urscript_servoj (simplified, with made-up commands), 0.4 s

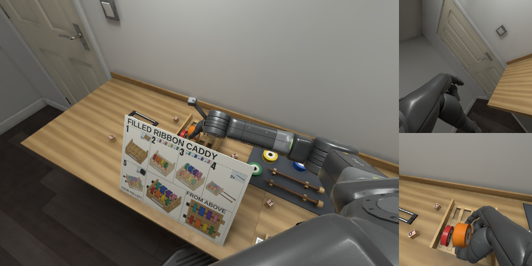R joints 40 41 -57 106 21 -74 120, 516 -172 106, 29 49 -82, 63 -74 -21, 33, tips 14 13 124, 15 79 125, 7 45 63, -10 43 56, -22 41 51. L joints -6 48 40 115 62 -58 -5, 439 500 334, 57 0 -82, -82 0 -57, 72, tips 15 12 123, 15 -105 124, 6 -44 74, -10 -40 66, -22 -39 60. Torso joints 382. Base. Head -20 50. Camera 64 -25 670, 60 -22 -77, -34 -94 0
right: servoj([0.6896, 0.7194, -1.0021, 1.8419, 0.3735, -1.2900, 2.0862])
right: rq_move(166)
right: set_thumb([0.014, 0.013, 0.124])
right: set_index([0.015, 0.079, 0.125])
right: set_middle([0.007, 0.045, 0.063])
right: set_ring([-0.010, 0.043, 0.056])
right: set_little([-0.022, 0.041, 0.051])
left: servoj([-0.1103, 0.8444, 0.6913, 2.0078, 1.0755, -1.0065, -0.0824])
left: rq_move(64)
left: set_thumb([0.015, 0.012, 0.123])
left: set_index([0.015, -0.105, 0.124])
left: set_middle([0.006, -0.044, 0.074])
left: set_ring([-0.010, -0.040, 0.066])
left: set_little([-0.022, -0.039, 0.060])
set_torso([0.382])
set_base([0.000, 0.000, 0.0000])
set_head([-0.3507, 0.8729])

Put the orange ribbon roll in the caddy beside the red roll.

right: servoj([0.6578, 0.6887, -1.0231, 1.7901, 0.2921, -1.1908, 2.1297])
right: rq_move(207)
right: set_thumb([0.016, 0.029, 0.122])
right: set_index([0.017, 0.062, 0.123])
right: set_middle([0.007, 0.044, 0.063])
right: set_ring([-0.010, 0.044, 0.055])
right: set_little([-0.021, 0.041, 0.052])
left: servoj([-0.1099, 0.8451, 0.6919, 2.0080, 1.0765, -1.0071, -0.0821])
left: rq_move(65)
left: set_index([0.015, -0.106, 0.124])
left: set_little([-0.021, -0.039, 0.060])
set_base([0.000, 0.000, -0.0001])
